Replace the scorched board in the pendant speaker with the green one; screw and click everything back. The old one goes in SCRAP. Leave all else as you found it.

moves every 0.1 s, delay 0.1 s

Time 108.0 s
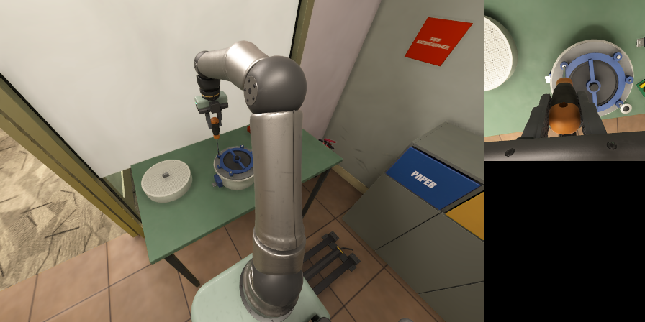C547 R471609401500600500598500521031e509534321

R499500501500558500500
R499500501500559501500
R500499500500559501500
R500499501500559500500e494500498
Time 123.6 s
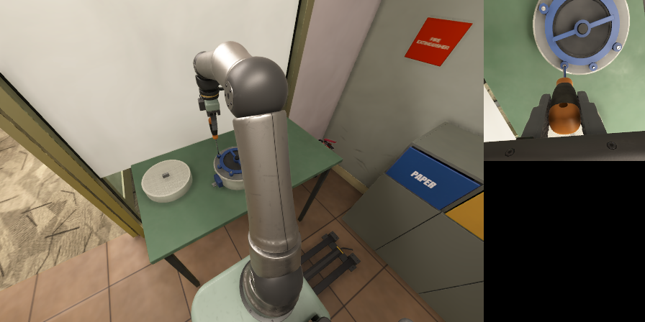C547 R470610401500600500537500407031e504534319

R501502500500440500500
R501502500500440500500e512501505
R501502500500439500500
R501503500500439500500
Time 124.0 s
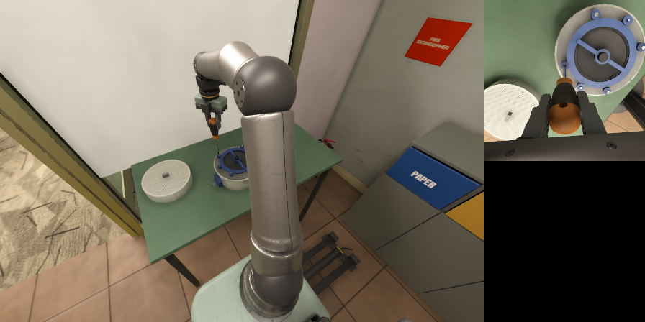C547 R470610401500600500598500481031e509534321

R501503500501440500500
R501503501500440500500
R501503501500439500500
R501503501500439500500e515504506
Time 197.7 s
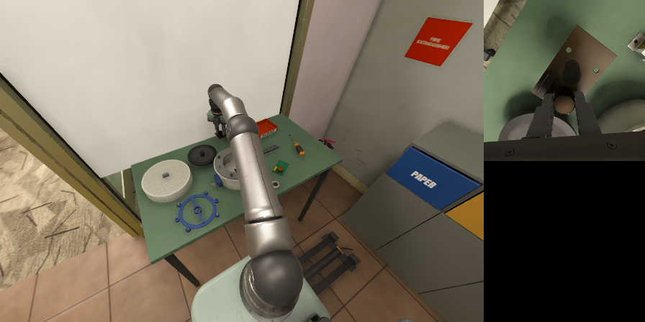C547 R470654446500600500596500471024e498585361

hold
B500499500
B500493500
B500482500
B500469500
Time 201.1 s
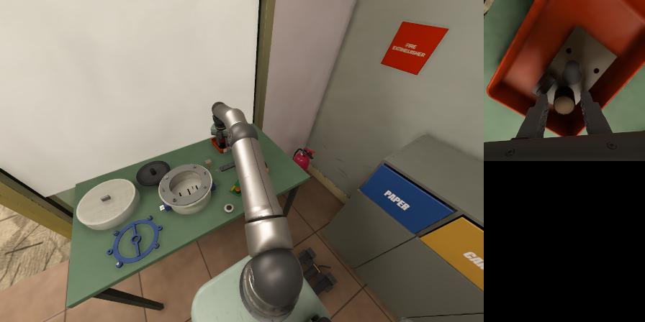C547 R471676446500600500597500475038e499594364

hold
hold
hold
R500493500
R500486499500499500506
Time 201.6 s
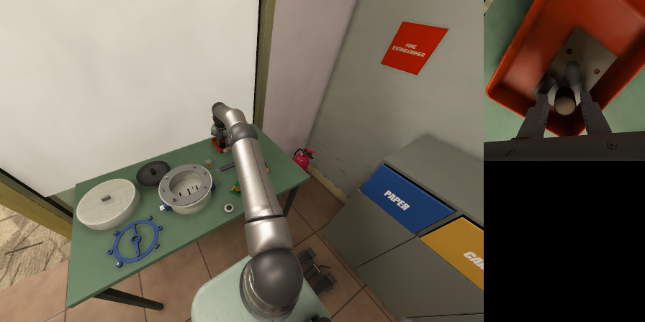C547 R471676446500600500597500475038e499594364

R501477496500498500500
R503473490500496500500
R508478476500493500500
R511488463500491500500
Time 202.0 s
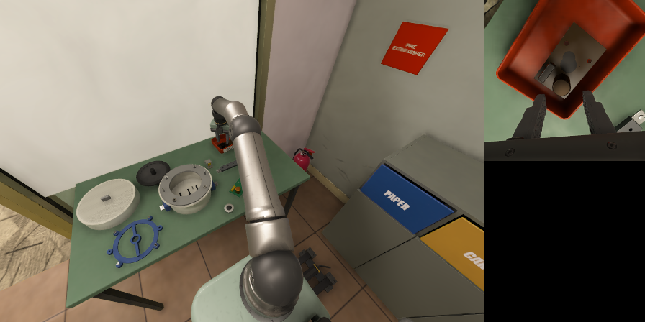C547 R473666441500600500598500481044e502580360

R513496455500490500500
R514501451499491500500e521456477
R515504450499492500500e520463478
R515504451499491500500
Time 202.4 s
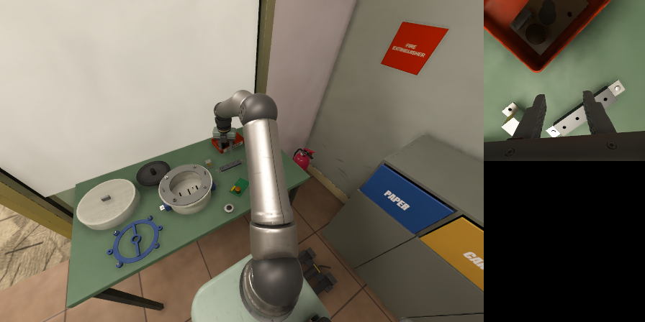C547 R478665423500600501600500493044e509564352

R514504450499491500500
R514504450499491500500
R514504451499492500500
R514503451499492500500
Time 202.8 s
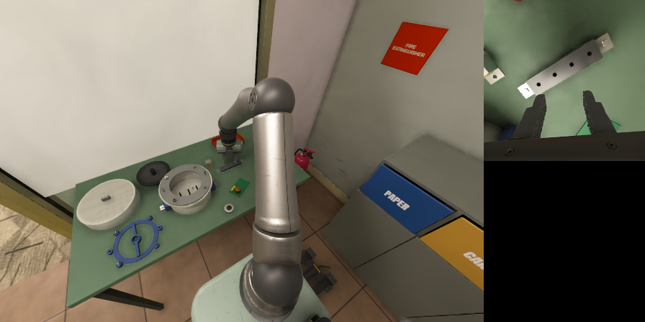C547 R484667401500600500600500507044e514550341

R515503452500491500500
R515504452500491500500
R514504454499492500500
R512503458499493500500
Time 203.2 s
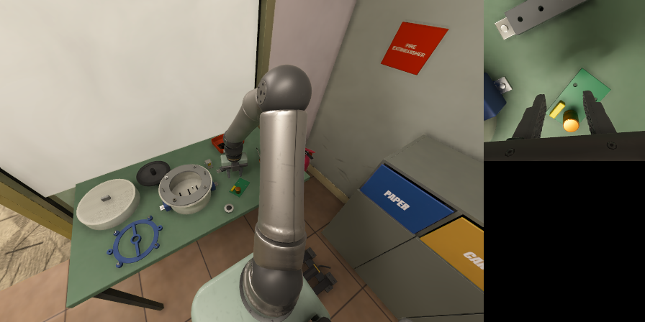C547 R491669378500600500598500521044e518539328

R508502470499495500500e505491486
R505501481500497500500e504495492
R503501492e502498496
Re501500500
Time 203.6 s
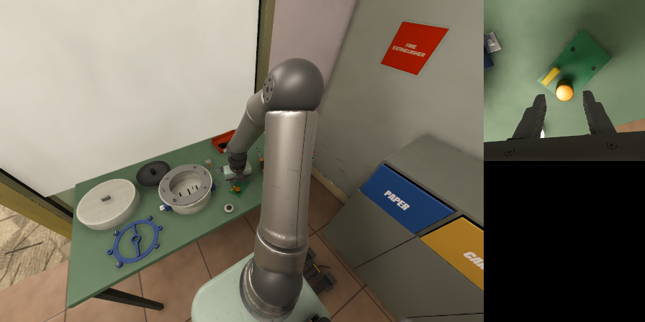C547 R494669368500600501596500526044e519536324

R500500500
hold
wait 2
R499500500
hold
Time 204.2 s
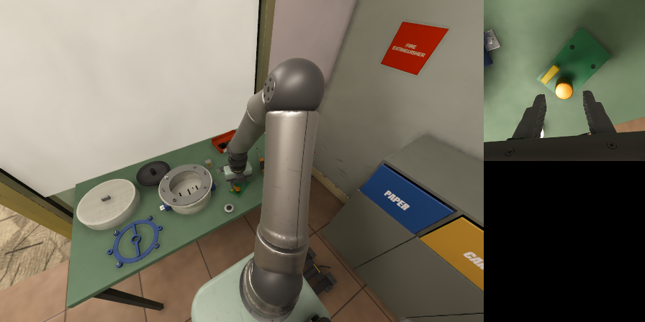C547 R494669368500600500597500526044e520536324

hold
hold
R500504501
R500509501499500499500
R500514501
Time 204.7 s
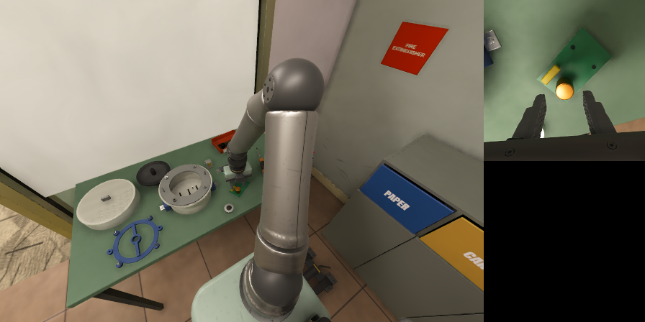C547 R494670368500600500597500526044e519536325

R500517501
R500515500
R500510500
R500505500
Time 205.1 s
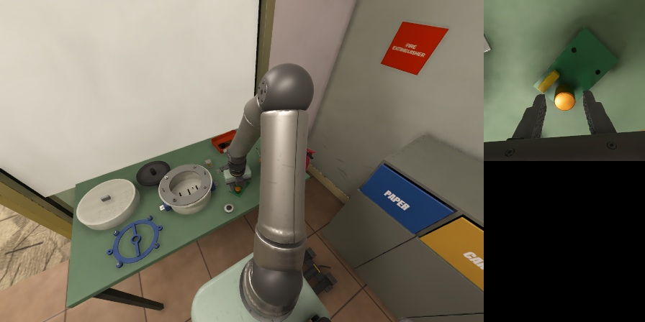C547 R494677368500600499597500526044e517540330

hold
hold
R500500500500500500460
R500500500500500500460
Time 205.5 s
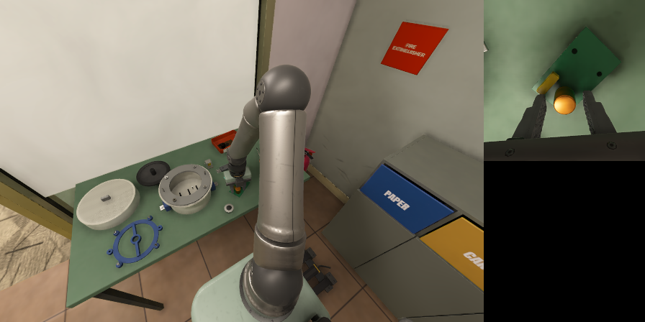C547 R494678369500600500597500526044e517540331

R500500500500500500464
hold
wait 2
R500493500
R500484500500501500500
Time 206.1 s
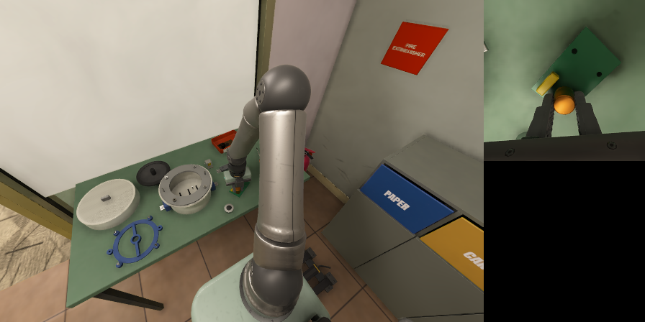C547 R494678369500600499597500526024e517540331

R499470501500506500500
R498458504500512500500
R496452508500515500500
R493451512500516500500
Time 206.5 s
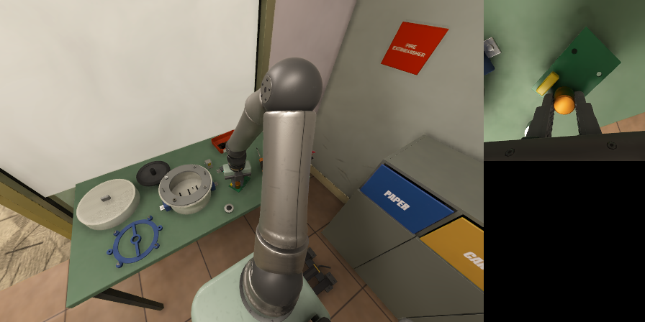C547 R493663370501600500599500514024e518532318

R490453518500517500500
R487458522500517500500
R485474527500515500500
R484488530500512500500e497509518
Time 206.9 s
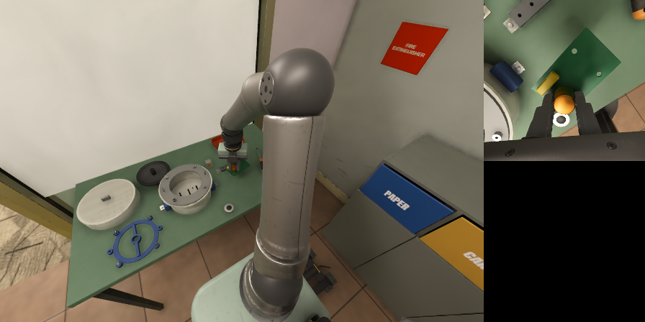C547 R489645377500600500600500492024e517529312

R486497525500509500500
R491499517500506500500
R495500508
hold
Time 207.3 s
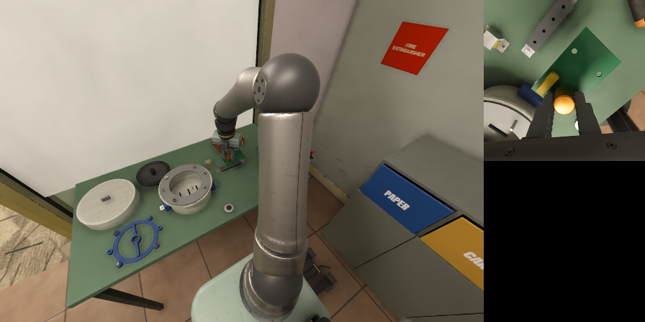C547 R483642388501600499597499477024e515533320

hold
hold
B500501500
B501508500
B501519500
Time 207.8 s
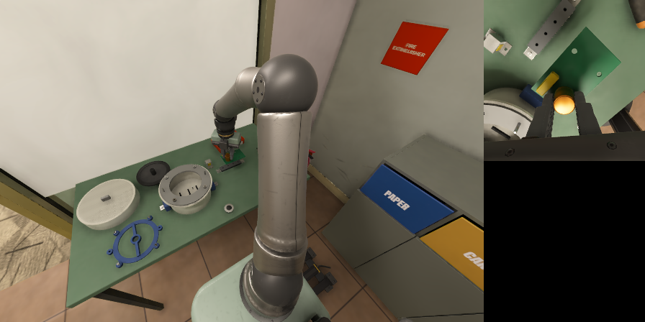C547 R483642388501600499597499477024e515533320

B500533500
B500544500
B500553500
B500559500
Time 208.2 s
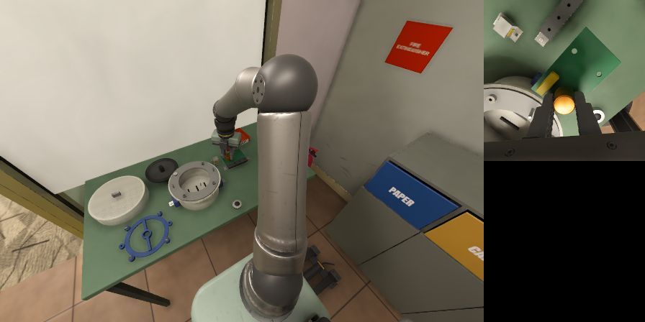C547 R483642388500600499597499477024e512533318

R500499500 B500561500
B500560500
B501556500
B501548500
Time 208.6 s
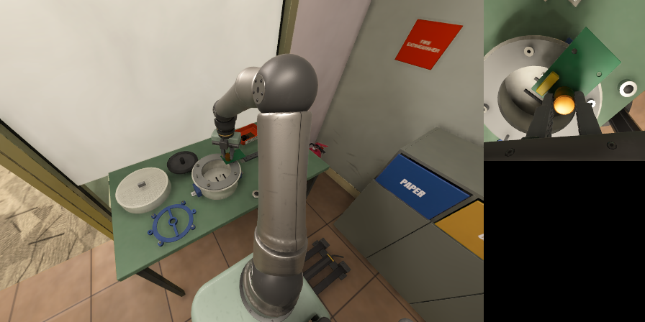C547 R483642388501600499597499477024e515533320

B500538500
B500526500
B500513500
hold
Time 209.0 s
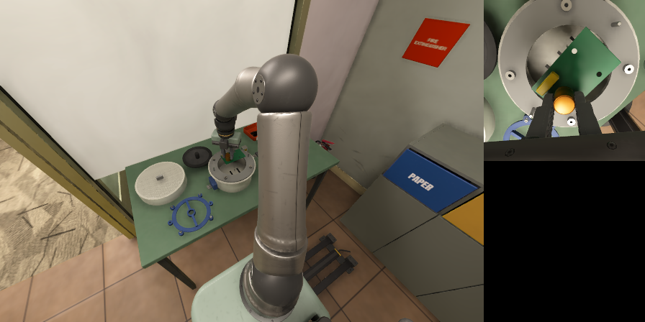C547 R483642388501600499597499477024e515533320

R501500500500500501500
hold
hold
hold
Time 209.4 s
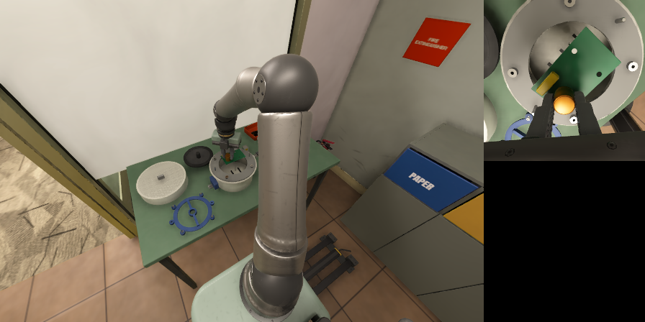C547 R483642388500600499597500477024e515533320

R500501500
R499506499
R499514498
R499527499501500500500
R500539500
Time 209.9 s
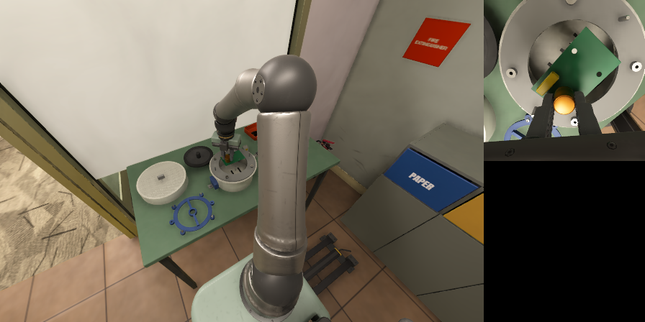C547 R483645387500600499597500477024e515534321

R500544500
R500541499
R500532499
R500521500
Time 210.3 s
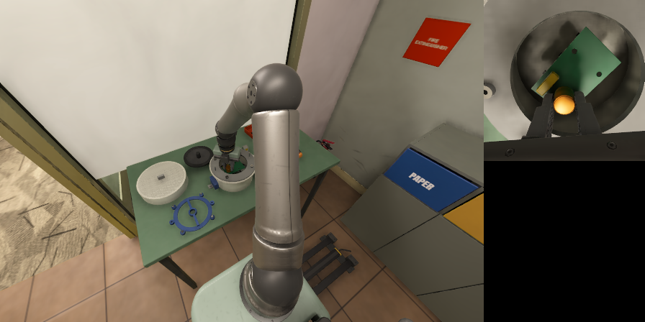C547 R483663387500600500597500477024e513540330

R500510500
hold
hold
hold
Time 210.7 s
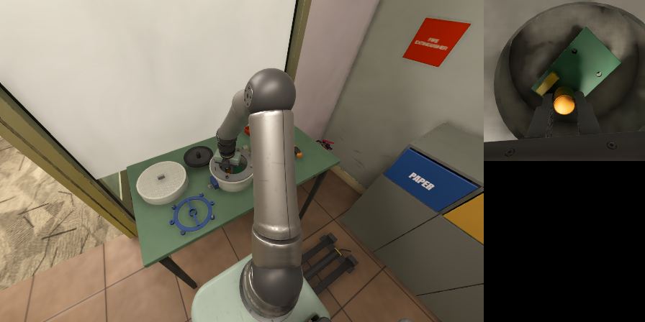C547 R483669387500600500597500477024e512543333

hold
R501499500
hold
R501500500
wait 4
R499501501
R499502501
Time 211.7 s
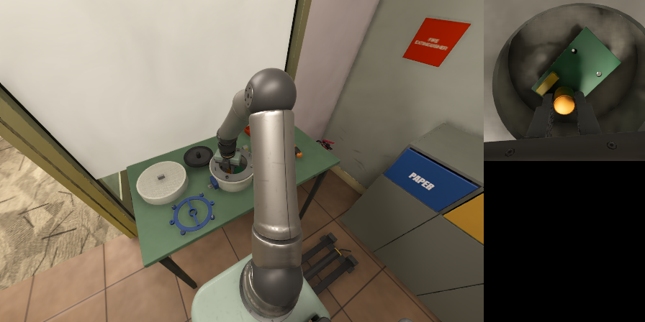C547 R483669387500600500597500477024e512543333

R500504500
R500505500
R500505500
R500504500
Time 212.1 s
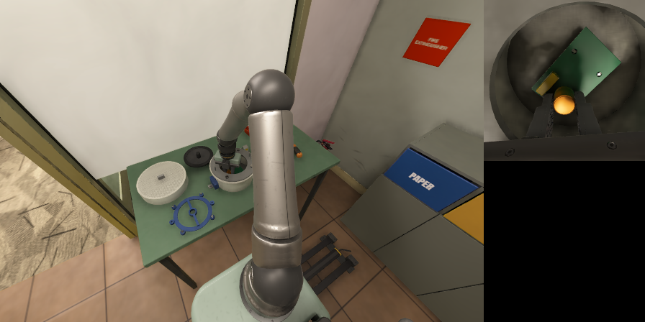C547 R483671387500600500597500477024e511544335

R500504500
R500505500
R500505500
R500503500
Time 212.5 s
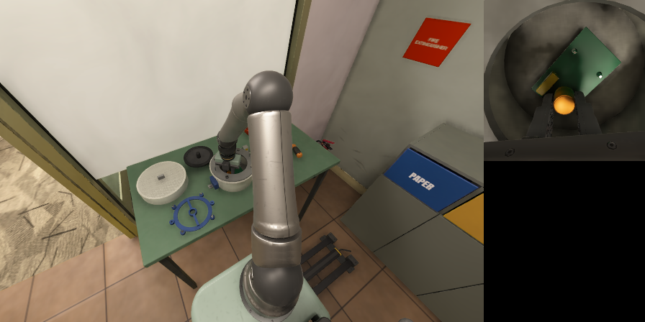C547 R483673387500600500597500477024e511545336

hold
hold
R500500500499500500510
hold
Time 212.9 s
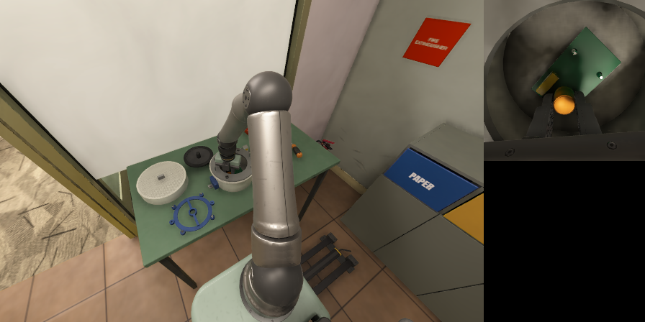C547 R483673387500600500597500477034e511545336

R500499500
R500493500
R500484500
R500470500
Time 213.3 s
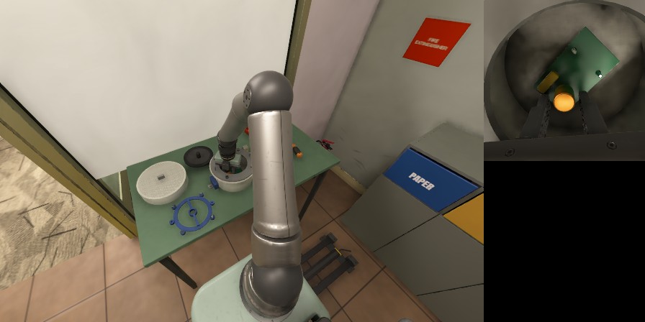C547 R483671387500600499597500477034e511545336

R500459501500499500510e508482478
R501454503500496500500e510483477
R504455509500492500500e510487481
R509466522500488499500e510497496
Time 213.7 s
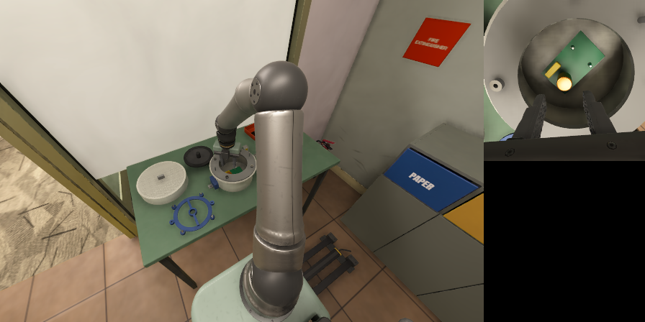C547 R483653389500600500598500481044e514538327

R514479536500485500500
R517492545500485500500
R519498549500485500500
R519501550500486500500
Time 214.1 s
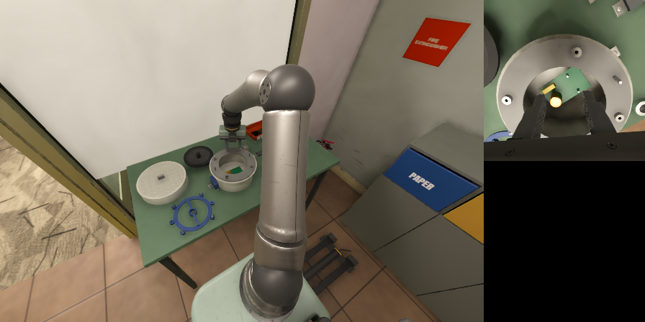C547 R491645408500600500600500506044e520543334

R520501550500486500500
R519503548500486500500
R518508546501486500500
R515521538501486499500
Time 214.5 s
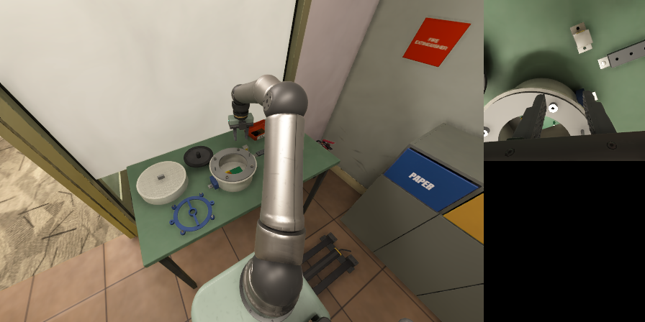C547 R499646429500600499596500527044e523557347

R511534529501485499500
R507542522501485500500
R506542517501487500500
R504532511500492500500
